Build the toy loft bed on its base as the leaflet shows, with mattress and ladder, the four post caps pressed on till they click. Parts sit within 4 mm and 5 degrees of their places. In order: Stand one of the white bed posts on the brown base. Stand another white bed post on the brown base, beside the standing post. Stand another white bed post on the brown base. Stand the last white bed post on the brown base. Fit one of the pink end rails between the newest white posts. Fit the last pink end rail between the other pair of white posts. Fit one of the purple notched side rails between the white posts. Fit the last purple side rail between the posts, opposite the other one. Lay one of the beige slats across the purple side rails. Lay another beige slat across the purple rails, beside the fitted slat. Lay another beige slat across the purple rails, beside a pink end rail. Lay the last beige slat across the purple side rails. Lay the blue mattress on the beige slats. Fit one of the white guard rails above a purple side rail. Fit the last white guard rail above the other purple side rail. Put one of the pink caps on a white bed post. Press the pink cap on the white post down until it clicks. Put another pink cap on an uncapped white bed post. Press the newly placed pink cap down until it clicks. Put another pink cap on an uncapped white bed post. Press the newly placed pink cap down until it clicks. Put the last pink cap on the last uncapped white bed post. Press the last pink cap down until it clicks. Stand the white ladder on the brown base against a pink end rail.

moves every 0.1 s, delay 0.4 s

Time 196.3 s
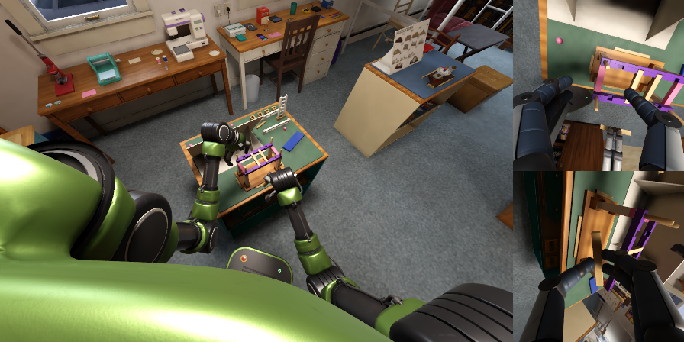C561 R514684345468576557431441541007t500487645i512512646m488511646e549653243 L475669364499600504577499564075t500546646i512455647m488454647e451653275

R467492519489458487500 L438512478501480502500
R470496510490462491500 L442511479501479502500
R474501505491468494500 L452509482501482502500
R479505503492474496500 L464506487501486502500
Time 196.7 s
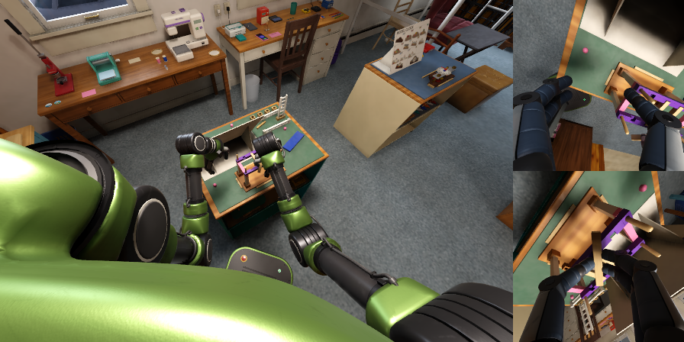C561 R504678362467589532408462510007t500487645i512512646m488511646e537642271 L455672358499600504565498576075t500547646i512455647m488454647e449654263

R485511502494481498500 L479504492
R490514501496487499500 L491501496500496501500
R495511500499493500500 L498500498
R498505499
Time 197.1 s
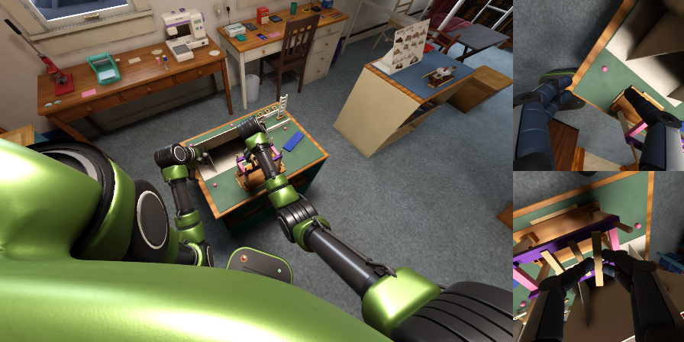C561 R492676368472596501410475465007t500487645i512512646m488511646e529631284 L433677350497600504544497590075t500547646i512455647m488454647e451654256

R500501498
hold
R501499498500500500500
R501499499
